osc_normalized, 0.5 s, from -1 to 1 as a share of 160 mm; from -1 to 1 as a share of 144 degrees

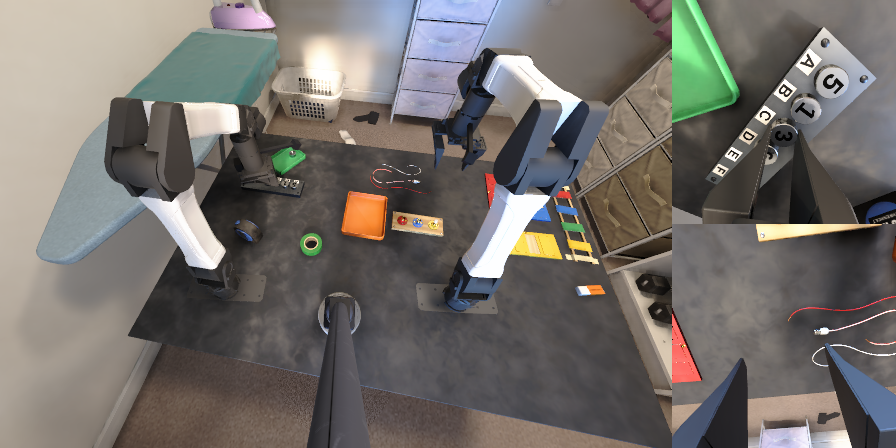R 399 -296 867, 1 1 -100, 3 100 1, 75. L 398 223 774, 2 0 -100, -95 -32 -2, 24. Camera -94 3 1368, 50 3 -87, 5 -100 0

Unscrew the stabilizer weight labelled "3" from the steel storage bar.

[0.000, 0.000, 0.000, 0.000, 0.000, 0.000, -1.00, 0.019, -0.003, 0.055, 0.005, -0.004, -0.293, -0.09]
